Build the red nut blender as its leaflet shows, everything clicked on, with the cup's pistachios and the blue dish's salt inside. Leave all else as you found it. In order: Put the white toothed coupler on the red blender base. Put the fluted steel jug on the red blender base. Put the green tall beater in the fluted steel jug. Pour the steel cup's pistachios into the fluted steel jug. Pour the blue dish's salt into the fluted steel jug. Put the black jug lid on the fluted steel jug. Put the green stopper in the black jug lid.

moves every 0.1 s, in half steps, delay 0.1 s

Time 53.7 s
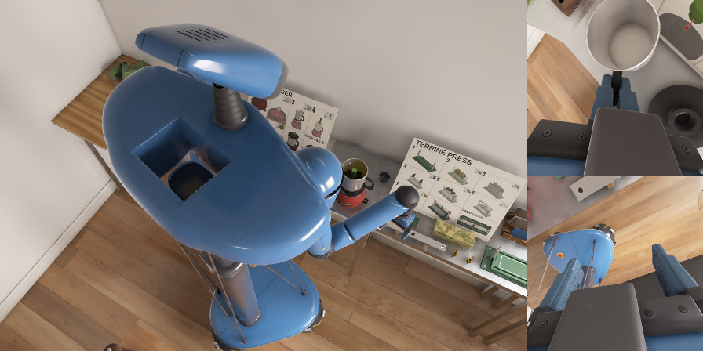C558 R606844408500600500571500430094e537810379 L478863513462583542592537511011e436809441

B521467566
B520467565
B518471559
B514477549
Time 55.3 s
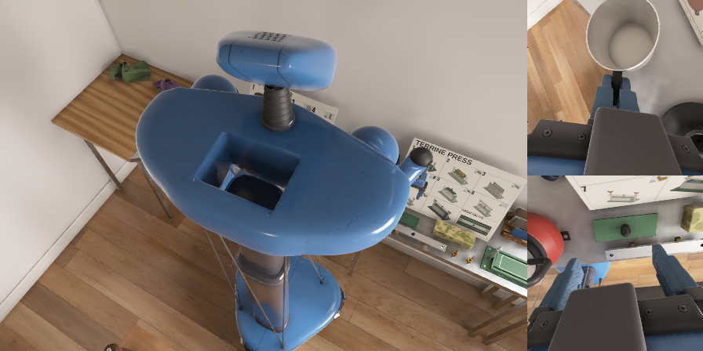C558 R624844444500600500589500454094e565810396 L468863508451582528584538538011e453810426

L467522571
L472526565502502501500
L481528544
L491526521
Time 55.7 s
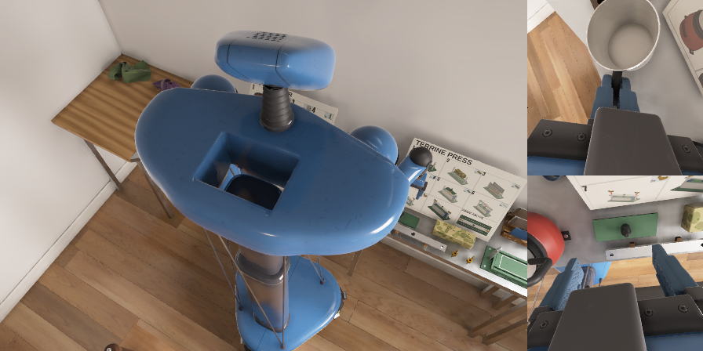C558 R624844444500600500589500454094e565810396 L461868523451582528584538538011e459811434

L498522507
L500518500
L499514498
L500512500
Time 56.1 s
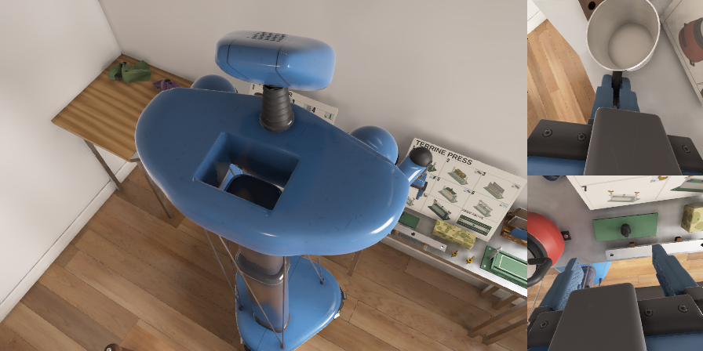C558 R624844444500600500589500454094e565810396 L460873526451582529585538538011e460811436

hold
L500500500500500500500
hold
hold
hold
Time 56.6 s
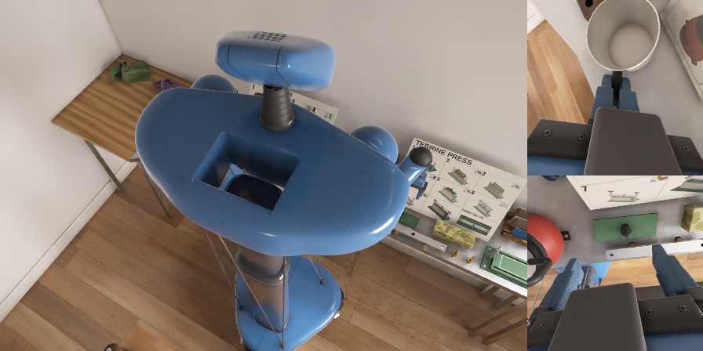C558 R624844444500600500589500454094e565810396 L460875526451582529585538538011e460811437

hold
hold
L499500498
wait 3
R500500500500500500476 L498500501498500501540
L498500501498500501540
L500502500500500500540
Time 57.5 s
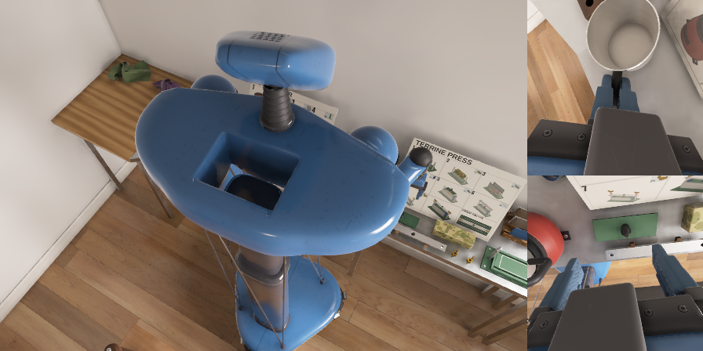C558 R624844444500600500589500454094e565810396 L460875526451582528585538538011e460811436

L500502500500500500540
L500500500500500500540
L500498500500500500530
hold
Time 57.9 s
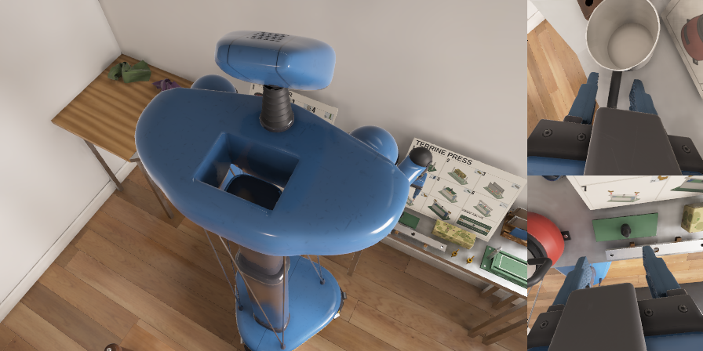C558 R624844444500600500589500454070e565810396 L460875526451582529585538538051e460811436

hold
R496498507499494498500 L505490497
R490498523497484495500 L514476492
R483500546491470490500 L524466488495508497500
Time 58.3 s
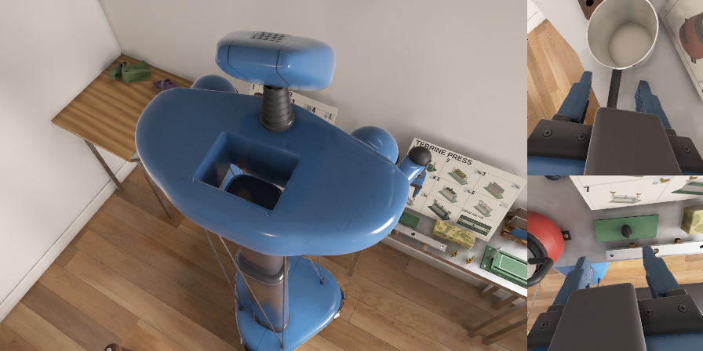C558 R623844445501600499591499458070e565810396 L461873526451582529585538537059e460811436

R474500567488456487500 L533464483487520491500
R469500579486446485500 L542470479480534487500
R468498583481444484500 L549480475475548484500
R468498583479444485500 L554488471476556481500
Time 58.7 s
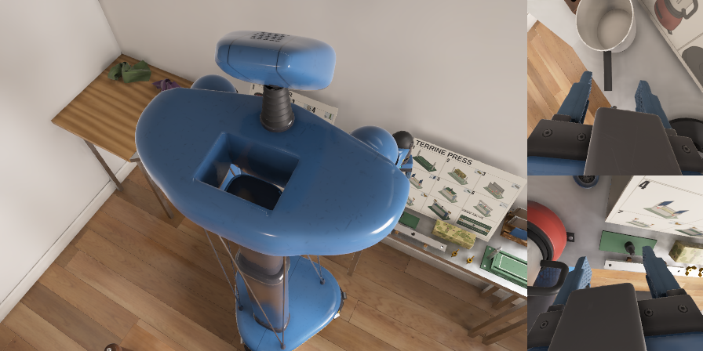C558 R617844461513599491599486492070e566809401 L469866521463589528593534516059e458811433

R467500585478444487500 L556492469478560479500
R466504583477444490500 L558496468482562478500
R468510583475446490500 L560498468488562476500
R474528573471448491500 L560500468492562477500
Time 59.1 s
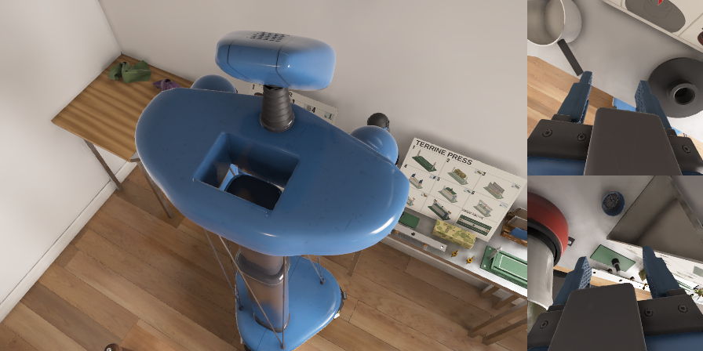C558 R610845479528594482590480538070e567806415 L482865514489596525593519467059e456810427

R480550557469448492500 L558502468496562476500
R492568531469448494500 L558502468500562475500
R508578506468452496500 L558502468504562476500
R518570491472460497500 L551500472506552478500
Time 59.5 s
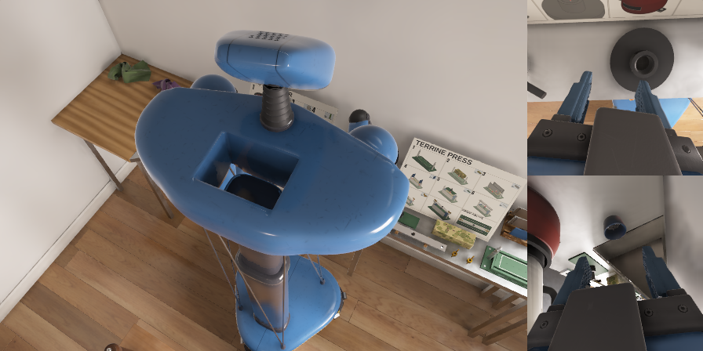C558 R607857490543587474567490574070e565802427 L495865507518596521569503427059e454809421

R521550484479470497500 L538500478506538484500
R515530488487482499500 L524500488504522491500
L509500496501510496500
hold
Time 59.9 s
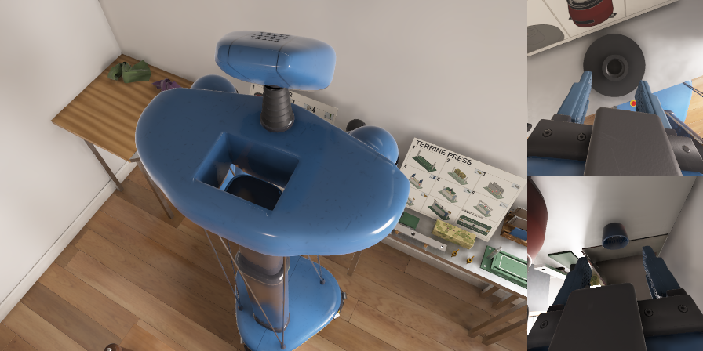C558 R611867488549582470551501586070e565801429 L502865503532593518549500413059e453808418

hold
hold
R507510496502510501500
R515522494503520505500
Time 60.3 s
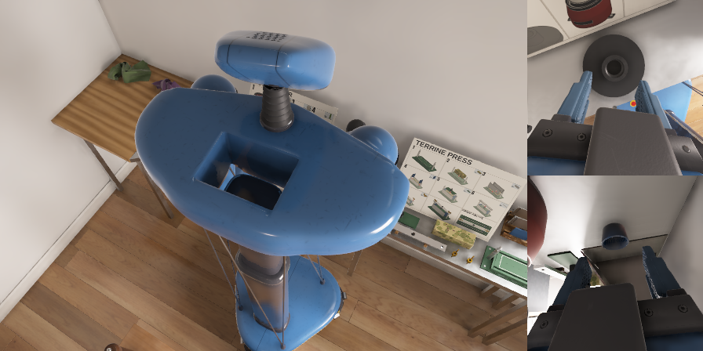C558 R611867488549582470552500585070e565801429 L502865503532593518548500412059e453808418

R519528493504526507500
R521530492506528507500
R518532491505520505500
R515530488502510501500
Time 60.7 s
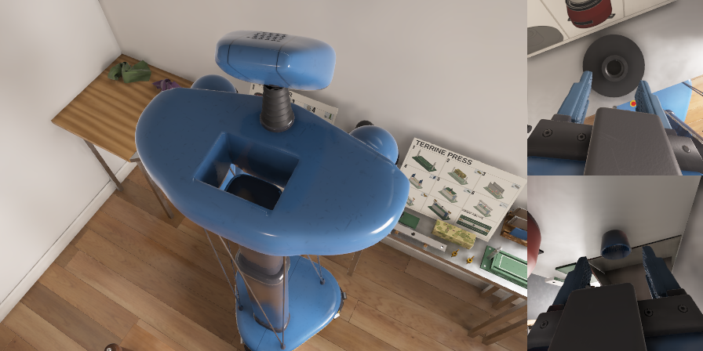C558 R615874486538585465568500574070e570798434 L502865503532593518548500412059e453808418

R511528487
R511526489
R511524489
R510520491
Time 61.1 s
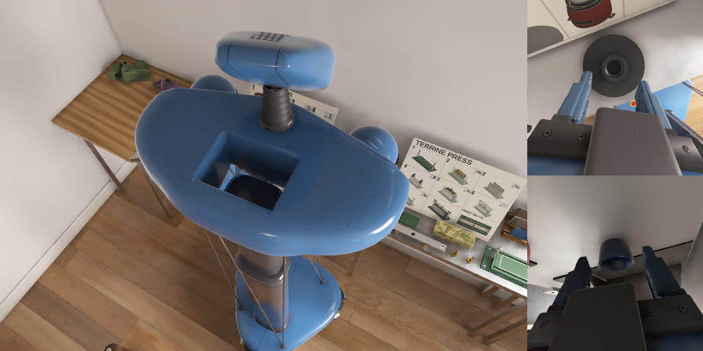C558 R618880483537586464569500572070e572796436 L502865503532593518548500412059e453808418

R505512495
hold
hold
hold
hold
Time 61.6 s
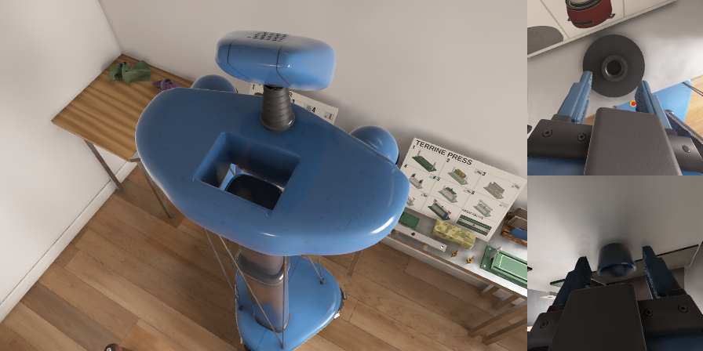C558 R619882482537586464569500572070e573796436 L502865503532593518548500412059e453808418

R500500500501500502460
R500500500501500502460
R500500500500500500460
hold
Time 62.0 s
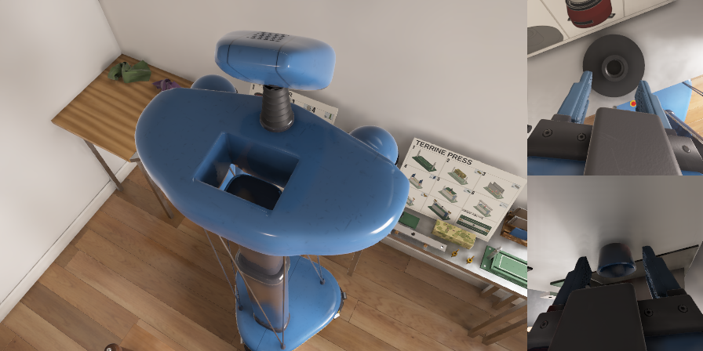C558 R619882482537586465569500572070e573796436 L502865503532593518548500412059e453808418

R500498500
R500498500500500500460
R500500500500500500460
R500500500500500500490
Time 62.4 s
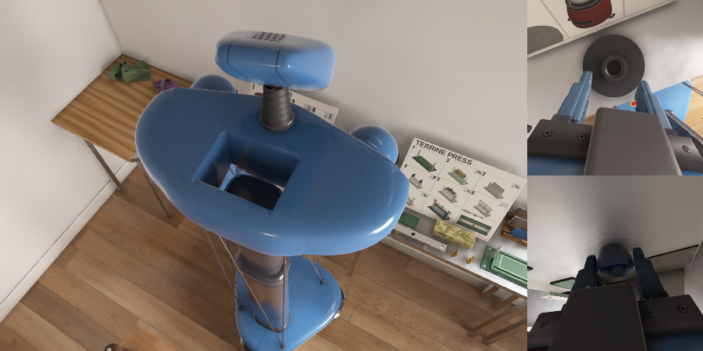C558 R619882482537586464569500572046e573796436 L502865503532593518548500412059e453808418

R500496500500500500490
R501482502502500499490
R501464502506502500500
R494448502515502500500
